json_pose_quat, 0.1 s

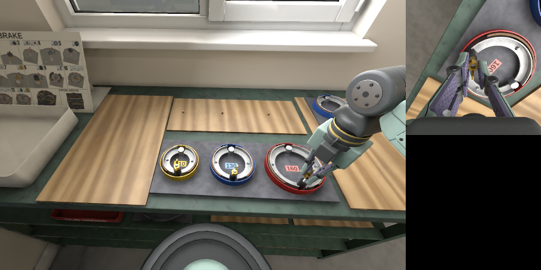R 474 -262 94, 0 0 -100, 81 59 0, 14. Base. Camera 235 3 493, 67 3 -74, 4 -100 0
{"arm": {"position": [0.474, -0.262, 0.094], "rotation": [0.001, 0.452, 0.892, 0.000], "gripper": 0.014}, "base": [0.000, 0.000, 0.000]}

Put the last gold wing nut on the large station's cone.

{"arm": {"position": [0.473, -0.263, 0.093], "rotation": [-0.002, 0.449, 0.894, -0.002], "gripper": 0.000}}
